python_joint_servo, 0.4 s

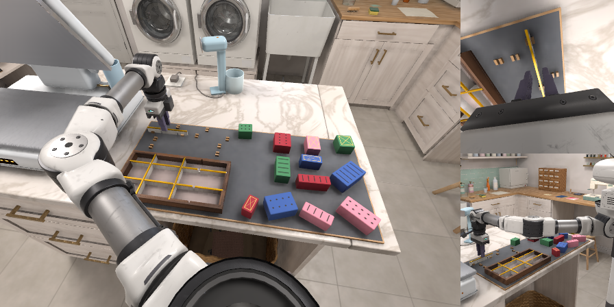R joints -62 93 93 63 85 88 90, 801 335 932, 1 0 -100, 100 -1 1, 22. Torso joints 662. Base. Head 9 49. Camera 247 12 1451, 65 10 -75, 15 -99 0
arm.servo_j([-1.085, 1.631, 1.632, 1.095, 1.491, 1.533, 1.571])
arm.gripper.move(0.022)
torso.move(0.662)
base.move(0.000, 0.000, 0.000)
head.move(0.150, 0.849)

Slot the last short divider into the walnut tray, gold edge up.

arm.servo_j([-1.084, 1.598, 1.652, 1.093, 1.509, 1.501, 1.572])
arm.gripper.move(0.000)
